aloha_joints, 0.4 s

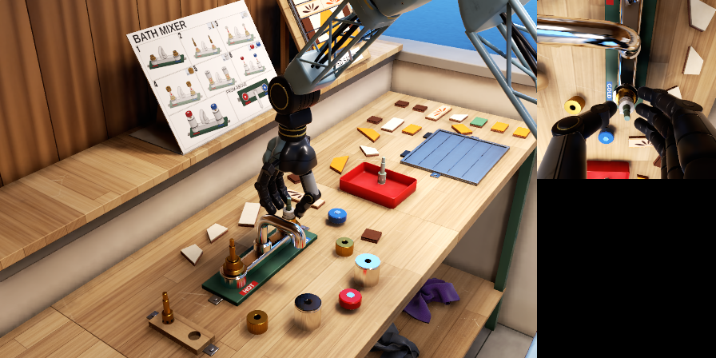R joints 13 40 0 96 1 41 -13, 756 -162 103, 4 0 -100, 100 -1 4, 30, tips 0 -28 176, 30 26 178, 0 26 178, -30 26 178. Torso joints 574. Camera 110 793 820, 52 -70 -49, -81 -59 -2
[0.235, 0.705, 0.004, 1.684, 0.009, 0.712, -0.228, 0.20, 0.000, -0.028, 0.176, 0.030, 0.026, 0.178, 0.000, 0.026, 0.178, -0.030, 0.026, 0.178, 0.574]

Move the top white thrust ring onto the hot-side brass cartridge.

[0.235, 0.709, 0.004, 1.687, 0.009, 0.702, -0.228, 0.06, 0.000, -0.014, 0.172, 0.030, 0.018, 0.177, 0.000, 0.017, 0.176, -0.030, 0.018, 0.177, 0.574]
